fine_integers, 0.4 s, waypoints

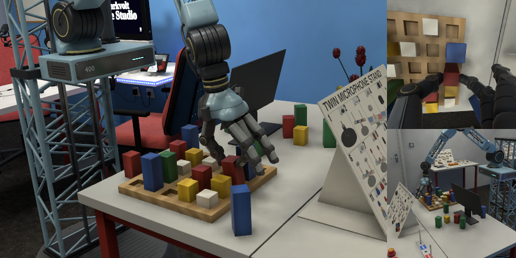R 766 -87 895, 9 11 -99, 99 7 10, 29, tips 0 -28 175, 30 99 175, 0 25 177, -30 95 176. Camera 1394 -862 1302, -66 68 -31, 73 67 -7
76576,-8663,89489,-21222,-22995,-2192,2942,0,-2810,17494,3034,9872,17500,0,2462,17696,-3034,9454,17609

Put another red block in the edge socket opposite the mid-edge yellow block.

76265,-9068,89137,-21238,-22998,-2219,1483,0,-706,16729,3034,9837,17518,0,-684,16317,-3034,9444,17611
